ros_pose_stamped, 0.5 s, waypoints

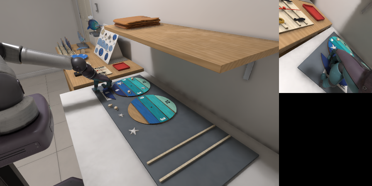R 440 312 7, 1 0 -100, 99 17 1, 33, tips 16 15 107, 15 83 108, 6 44 74, -10 40 66, -22 39 60. Base. Camera 224 -547 492, 41 75 -52, 86 -50 -4
pose: {position: {x: 0.4398, y: 0.3119, z: 0.0068}, orientation: {x: 0.645, y: 0.765, z: 0.003, w: 0.001}}
gripper: {position: 0.0335}
thumb: {thumb_x: 0.0158, thumb_y: 0.0148, thumb_z: 0.1073}
index: {index_x: 0.0152, index_y: 0.0829, index_z: 0.1083}
middle: {middle_x: 0.0064, middle_y: 0.0436, middle_z: 0.0741}
ring: {ring_x: -0.0096, ring_y: 0.0400, ring_z: 0.0658}
little: {little_x: -0.0216, little_y: 0.0386, little_z: 0.0597}
base: {forward: 0.0000, left: 0.0000, turn_left: 0.000}

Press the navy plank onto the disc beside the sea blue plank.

pose: {position: {x: 0.4249, y: 0.3056, z: 0.0117}, orientation: {x: 0.634, y: 0.773, z: 0.002, w: -0.001}}
gripper: {position: 0.0304}
thumb: {thumb_x: 0.0154, thumb_y: 0.0153, thumb_z: 0.1069}
index: {index_x: 0.0157, index_y: 0.0751, index_z: 0.1080}
middle: {middle_x: 0.0064, middle_y: 0.0435, middle_z: 0.0745}
ring: {ring_x: -0.0096, ring_y: 0.0400, ring_z: 0.0659}
little: {little_x: -0.0215, little_y: 0.0386, little_z: 0.0598}
base: {forward: -0.0001, left: 0.0000, turn_left: 0.000}
